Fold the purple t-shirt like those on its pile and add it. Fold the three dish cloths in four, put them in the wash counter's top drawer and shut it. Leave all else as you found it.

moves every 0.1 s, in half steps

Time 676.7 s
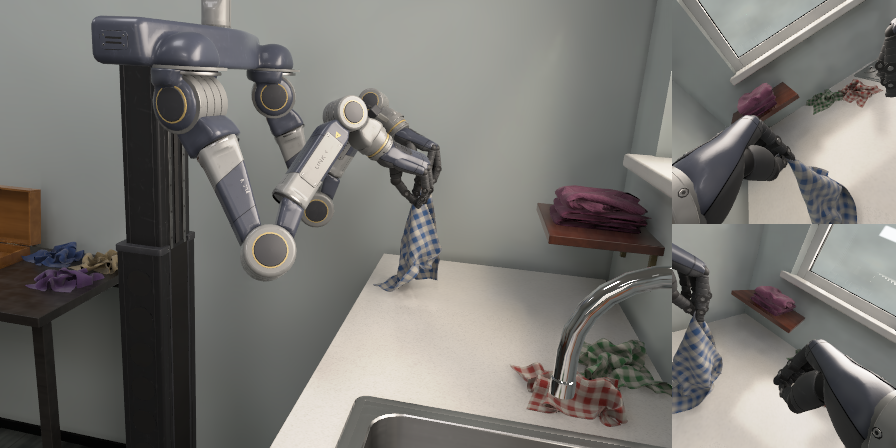C515 R542562551520595526598479502000t511544619i521549625m503551626r488551621l472553609e473579497 L555563601513596476408521532000t509451621i522453624m500446629r487453622l473451609e489587626

R496502500503502501500 L496492497
R496506500506502499500t498496501i500502501m499503500r499503501l499503501 L498484496501504497500
R495510498511502499500t498485502i501512502m498514502r499513501l499510501 L499472494499506494500
R492514497513504498500t498475502i501518501m500519501r500517501l499517501 L501462493496506493500e530486512
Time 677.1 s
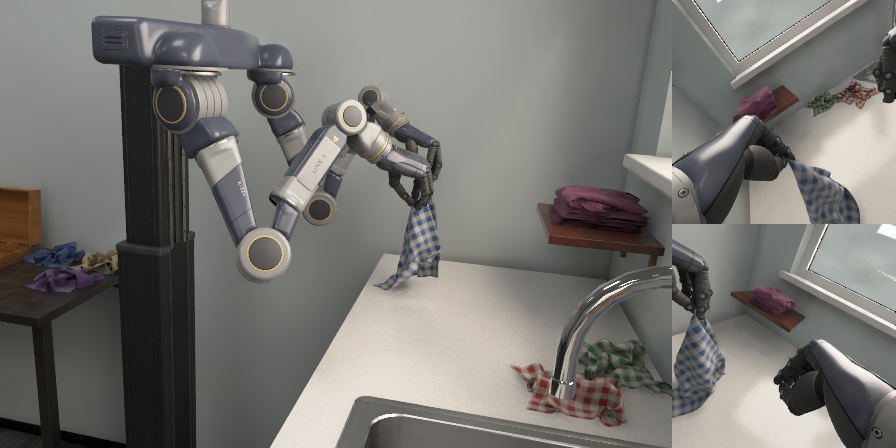C515 R542564551520593530598479500000t509539620i521551626m502555626r487555622l472557610e470581498 L555559600515596476409523534000t509451621i522453624m500446629r487453622l473451609e492585626

R492518497515506499500t501477502i500521501m500516500r500519500l501518500 L502458490496508493500t511469481
R493518499515506499500t502487501i499516499m502512498 L502458490496508493500
R493518499517504498500t503495501i499509499l501508499 L502456490496508493500
R493520499517504498500t502499501i500504499 L502456490496508493500
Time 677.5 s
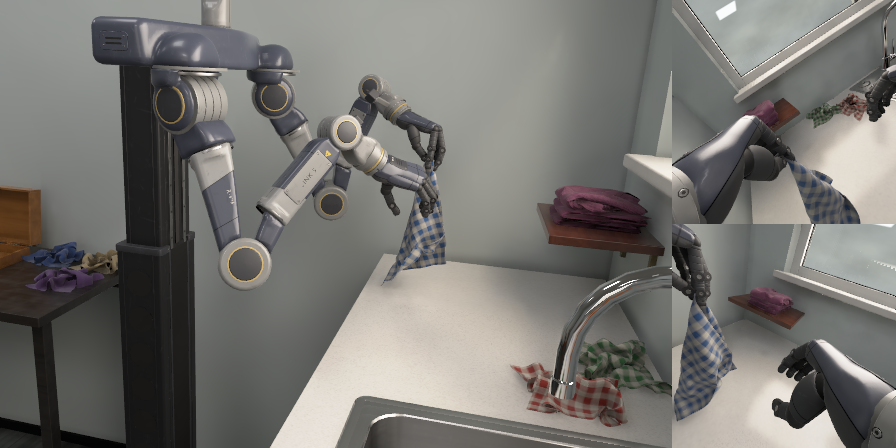C515 R541568551522589540597479493041t511517622i521573626m503574625r487574622l472575610e461586501 L557550598518594473412528539000t508450621i522454624m500446629r487453622l473451609e500581628

R493520499515506499500t502501501 L502456490496508491500
R492518497515506499500t502501501 L502456490496508491500
R492518497515504499500 L502458490496508493500
R493516499514504497500 L500462491496508493500
